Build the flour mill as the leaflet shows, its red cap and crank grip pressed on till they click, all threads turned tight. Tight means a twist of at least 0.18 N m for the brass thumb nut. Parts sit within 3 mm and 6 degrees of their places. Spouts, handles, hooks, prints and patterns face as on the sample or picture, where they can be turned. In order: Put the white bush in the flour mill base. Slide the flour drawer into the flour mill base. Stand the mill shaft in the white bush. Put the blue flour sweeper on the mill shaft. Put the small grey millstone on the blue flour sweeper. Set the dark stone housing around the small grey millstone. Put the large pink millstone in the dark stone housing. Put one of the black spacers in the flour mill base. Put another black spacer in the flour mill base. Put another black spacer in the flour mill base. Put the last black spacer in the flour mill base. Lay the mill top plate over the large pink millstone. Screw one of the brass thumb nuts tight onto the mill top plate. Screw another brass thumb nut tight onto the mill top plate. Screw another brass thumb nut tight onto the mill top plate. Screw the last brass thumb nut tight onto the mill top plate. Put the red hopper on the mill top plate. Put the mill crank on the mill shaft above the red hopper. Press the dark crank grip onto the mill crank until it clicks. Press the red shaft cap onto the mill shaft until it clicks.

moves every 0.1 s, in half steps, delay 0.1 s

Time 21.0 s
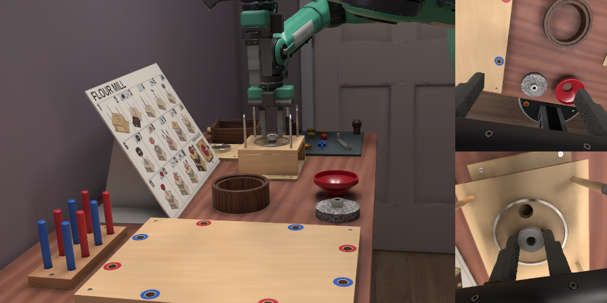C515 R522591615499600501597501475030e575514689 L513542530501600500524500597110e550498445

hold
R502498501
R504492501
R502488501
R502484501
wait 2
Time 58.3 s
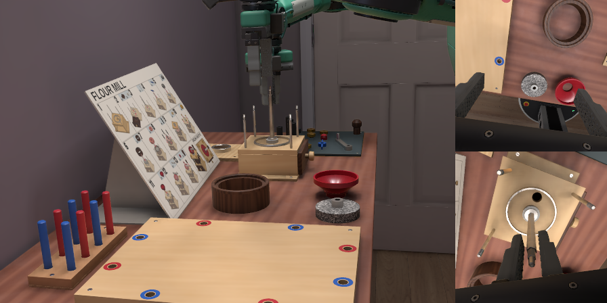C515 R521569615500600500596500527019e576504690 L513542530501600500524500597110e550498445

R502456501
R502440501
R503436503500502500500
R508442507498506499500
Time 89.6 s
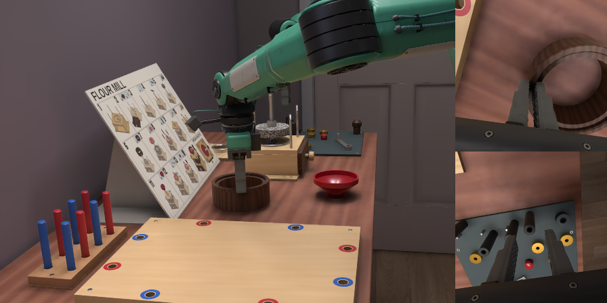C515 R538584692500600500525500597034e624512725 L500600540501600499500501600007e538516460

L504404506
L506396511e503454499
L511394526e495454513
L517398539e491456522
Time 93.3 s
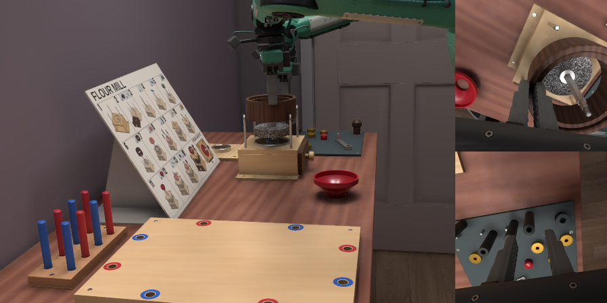C515 R539584692500600500525500597034e624511725 L523568601501600499500501600007e527498509

L501546496
L501552496
L503550497
L503536497502500501500
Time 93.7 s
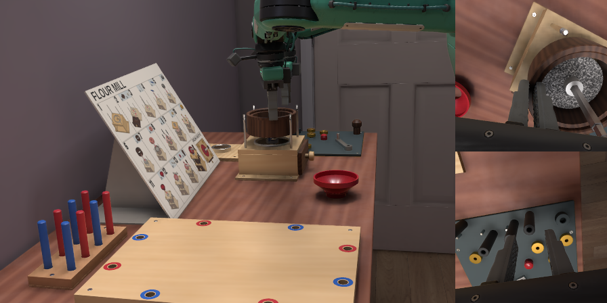C515 R539584692500600500525500597034e624511725 L523578601501600500500500600007e526504508

L503524497
L501514498
L501510498
hold
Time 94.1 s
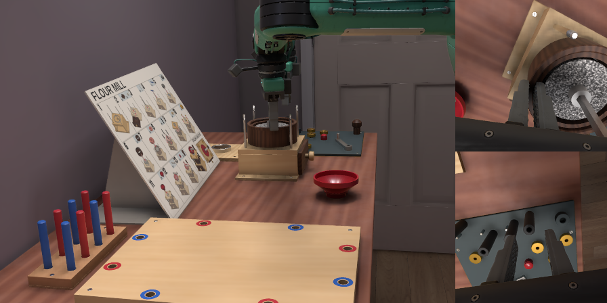C515 R539584692500600500525500597034e624511725 L523584601501600501500499600007e526507509

hold
L501500496500500500512
hold
hold
hold
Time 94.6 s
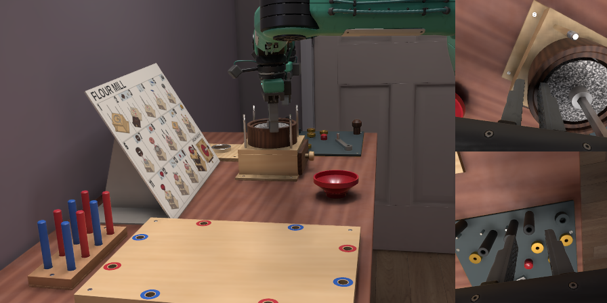C515 R539584692500600500525500597034e624511725 L523584600501600501500499600019e526508509

L503498499
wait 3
L501488498
L501476498500498500500
L501464496500494500500
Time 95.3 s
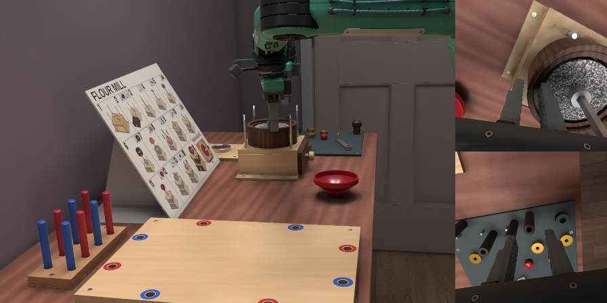C515 R539584692500600500525500597034e624511725 L523583601501600501499499600019e526508509

L502460490500490500500e502474494
L497470475501478498500
L491488458501468498500
L486500438501464498500
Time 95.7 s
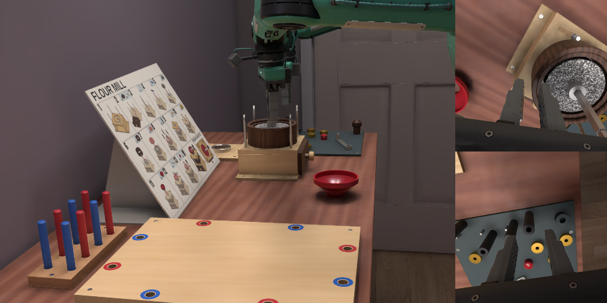C515 R539584692500600500525500597034e624511725 L523577598501600501487499599019e526503506

L484504425501464498500
L482506415501462498500
L480508408501462498500
L479508406501464498500
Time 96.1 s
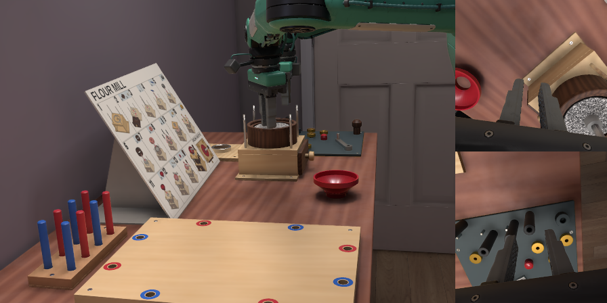C515 R539584692500600500525500597034e624512725 L519578582502600502461499592019e527503492

L477510401501464498500e523500419
L476512398501464498500
L477512396501464498500
L477512394501464498500
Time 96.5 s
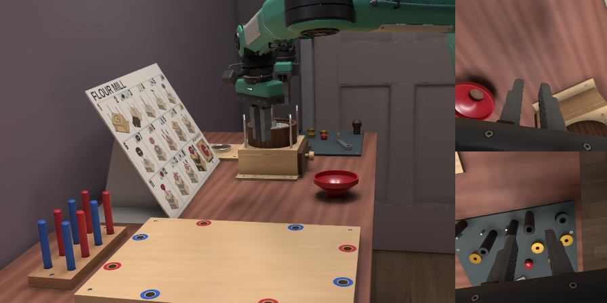C515 R539584692500600500525500597034e624512725 L513580561503600503438499578019e533504473

L475512394501464498500
L475512395501466498500
L477512396501466498500e544508431
L477512396501466498500e544506438
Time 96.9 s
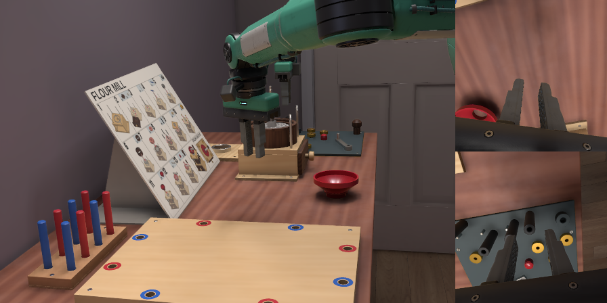C515 R539584692500600500525500597034e624512725 L508583539503600505420500560019e542507455

L476512398500468500500e544508444
L475514395500468500500e548508444
L475514395501466498500e545510451
L477510396501466498500
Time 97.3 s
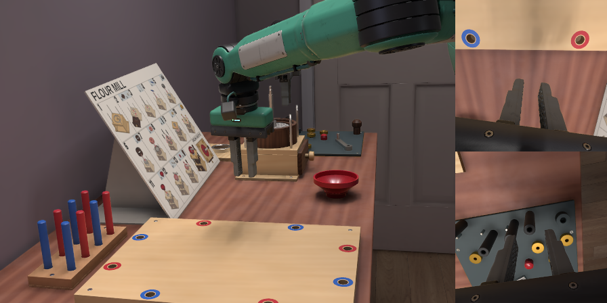C515 R539585691500600500525500597034e624512725 L502586517503600507408500538019e552508441

L477512396500468500500
L477514396502468501500
L476512398502468501500
L476512398500468500500
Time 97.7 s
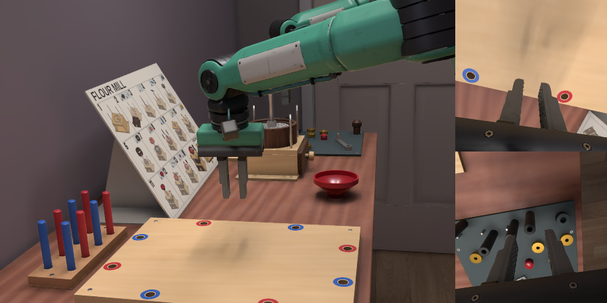C515 R539584691500600500525500597034e624512725 L496589495502600508401500515019e562510431

L476512398500468500500
L476512398502466501500e523502485
L476512398502466501500
L474512397502468501500
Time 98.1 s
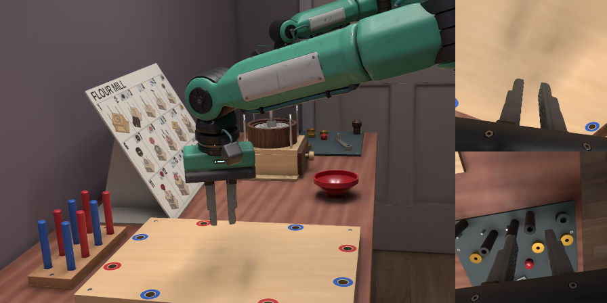C515 R538584691500600500525500597034e624512725 L490592473500600510400501490019e570512426

L477512396500468500500
L476512398500466500500
L476512398499466502500
L476512398501466503500
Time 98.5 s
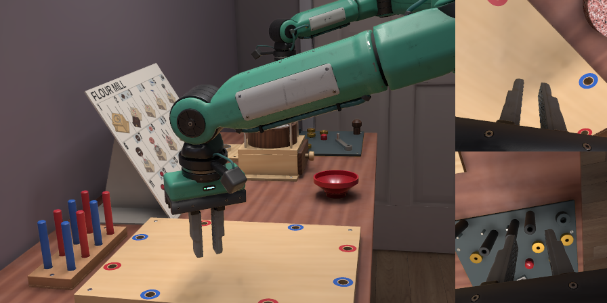C515 R539584691500600500525500597034e624512725 L485595452498599510406501466019e573514424

L477510396502466501500e487500506
L476510398502466501500
L475508400499464502500
L480510410499468502500
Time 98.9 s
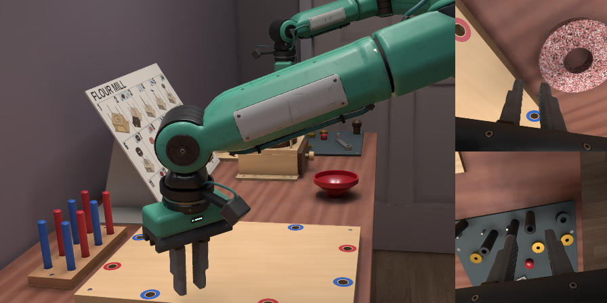C515 R539584691500600500525500597034e624512725 L479598429495599511417502444019e572514424

L482508426499474502500
L488504448499480502500
L495500470499488502500
L501498487
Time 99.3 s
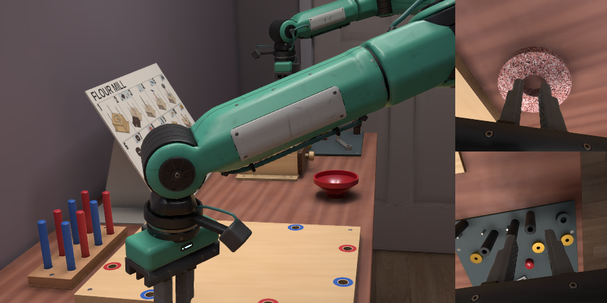C515 R538584691500600500525500597034e624512725 L475600415492599510429501430019e567517427

hold
hold
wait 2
L501496503
L502496505500498500500
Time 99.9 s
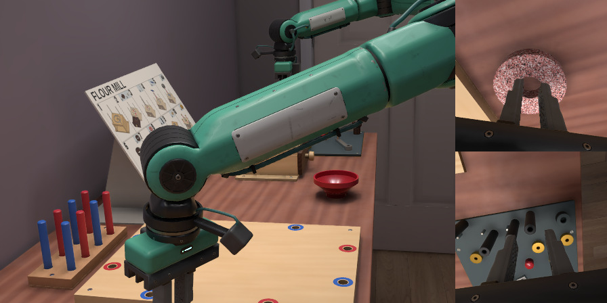C515 R538584691500600500525500597034e624512725 L475600414491599510429501429019e567517428

hold
hold
hold
L502502501500500500540
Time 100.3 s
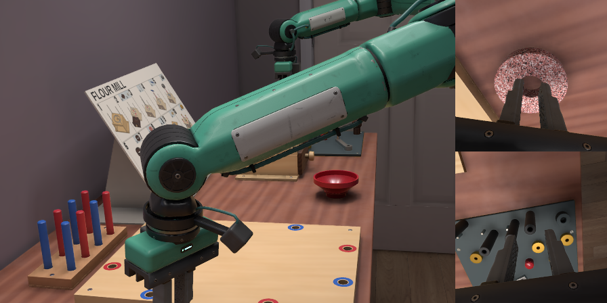C515 R538584691500600500525500597034e624512725 L475600415492599510430501429019e567517428

L502506501500500500540
L499510502500500500540
L499510502500500500540
L499508502500500500538
